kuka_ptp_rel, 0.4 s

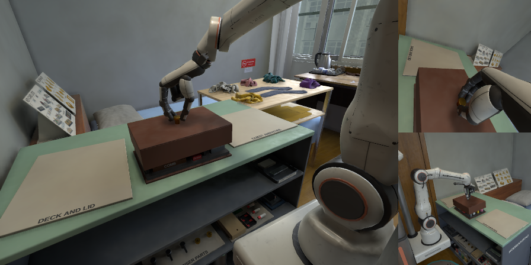R joints -5 -3 113 24 51 -76, 566 156 162, 3 5 -100, 70 71 6, 17, tips 21 47 176, 34 86 178, 8 85 177, -14 60 80, -31 59 73. Torso joints 413. Base. Camera -72 372 419, 81 -38 -44, -44 -90 -5

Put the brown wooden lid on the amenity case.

PTP_REL {A1 -0.01, A2 1.30, A3 2.70, A4 3.86, A5 -3.67, A6 -2.73}
GRIP(2.3)
SET_thumb({thumb_x 0.7, thumb_y -0.6, thumb_z 1.3})
SET_index({index_x 0.0, index_y -1.1, index_z -0.7})
